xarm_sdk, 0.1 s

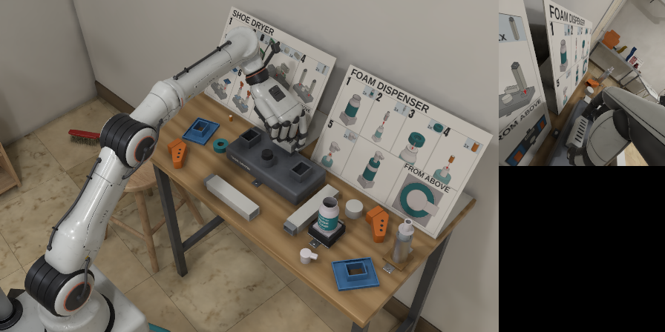R 762 -47 897, 0 0 -100, 0 -100 0, 46, tips 21 21 176, 21 112 178, 9 64 89, -14 61 80, -33 59 72. Base. Camera -96 -792 1966, 48 50 -72, 70 -72 -3
arm.set_servo_cartesian([761.9, -46.9, 896.9, -179.9, 0.2, 0.0])
arm.set_gripper_position(284)
arm.move_thumb(21.2, 21.2, 176.4)
arm.move_index(21.3, 112.2, 178.1)
arm.move_middle(9.0, 63.9, 89.3)
arm.move_ring(-13.7, 61.1, 79.5)
arm.move_little(-32.6, 59.4, 72.3)
base.move(0.0, 0.0, 0.0)

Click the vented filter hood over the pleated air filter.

arm.set_servo_cartesian([761.8, -46.9, 896.7, -179.8, 0.2, 0.0])
arm.set_gripper_position(318)
arm.move_thumb(21.1, 16.7, 176.4)
arm.move_index(21.3, 115.7, 178.1)
arm.move_middle(9.0, 62.9, 97.3)
arm.move_ring(-14.7, 60.1, 81.5)
arm.move_little(-29.6, 55.4, 76.3)
base.move(-0.1, -0.1, 0.0)
